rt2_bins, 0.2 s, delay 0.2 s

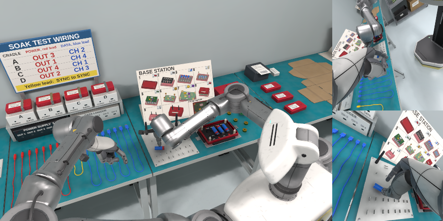R 649 22 69, 0 0 -100, 85 -52 0, 13, tips 15 30 134, 16 71 136, 7 47 80, -11 43 71. L 512 322 231, 0 14 -99, -6 99 14, 0, tips 27 -85 102, 31 -119 131, 6 -44 70, -11 -41 63. Base. Camera -113 455 998, 65 -40 -65, -54 -84 -1

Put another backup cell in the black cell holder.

0 128 128 127 128 128 128 222 128 128 128 128 128 128 128 128 128 128 128 128 128 128 128 128 128 128 255 128 128 128 128 128 128 128 128 128 128 128 128 128 128 128
